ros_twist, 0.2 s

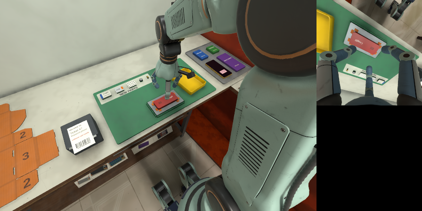R 381 -81 930, 0 1 -100, 0 100 1, 68, tips 0 -43 146, 36 21 146, -36 21 147. Base. Camera 46 171 1384, 50 -32 -81, -53 -84 0

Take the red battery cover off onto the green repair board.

twist: {linear: {x: 0.036, y: -0.146, z: -0.107}, angular: {x: 0.00, y: 0.00, z: 0.00}}
gripper: {position: 0.073}
thumb: {thumb_x: 0.000, thumb_y: 0.000, thumb_z: 0.000}
index: {index_x: 0.000, index_y: 0.000, index_z: 0.000}
middle: {middle_x: 0.000, middle_y: 0.000, middle_z: 0.000}
cmd_vel: {linear: {x: 0.000, y: 0.000}, angular: {z: 0.00}}
